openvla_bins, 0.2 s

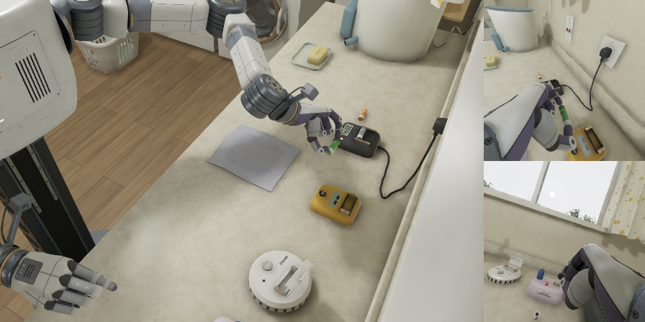R -219 207 667, 76 45 47, 59 -16 -79, 0, tips 21 44 80, 17 48 125, 6 44 75, -10 40 66, -23 38 60. L 212 -34 944, 49 82 28, -60 56 -57, 28, tips 17 -18 108, 16 -77 108, 6 -45 62, -10 -43 56, -22 -41 51. Base. Camera 803, 0 -68 -73

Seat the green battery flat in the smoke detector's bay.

128 128 128 128 128 128 0 128 128 128 128 128 128 128 128 128 128 128 128 128 128 128 108 150 107 125 133 128 33 128 128 128 128 128 128 128 128 128 128 128 128 128 128 128 128 128 128
